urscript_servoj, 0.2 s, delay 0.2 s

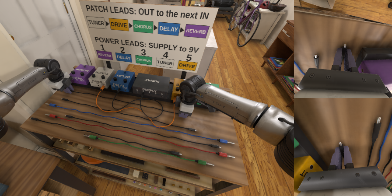R joints 94 13 -105 66 -80 79 -37, 637 -63 13, 0 0 -100, -100 3 0, 9. L joints 90 50 -101 42 -80 73 -101, 653 575 15, 18 -1 -98, 98 -4 18, 11. Torso joints 228. Base. Camera 238 19 517, 66 16 -73, 23 -97 0
servoj([1.6429, 0.2350, -1.8378, 1.1500, -1.4028, 1.3733, -0.6477]) # right
rq_move(230) # right
servoj([1.5762, 0.8689, -1.7682, 0.7415, -1.3928, 1.2676, -1.7551]) # left
rq_move(224) # left
set_torso([0.228])
set_base([0.000, 0.000, 0.0000])

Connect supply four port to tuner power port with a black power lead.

servoj([1.6437, 0.2374, -1.8381, 1.1558, -1.4032, 1.3729, -0.6445]) # right
rq_move(254) # right
servoj([1.5756, 0.8710, -1.7689, 0.7459, -1.3936, 1.2664, -1.7531]) # left
rq_move(255) # left
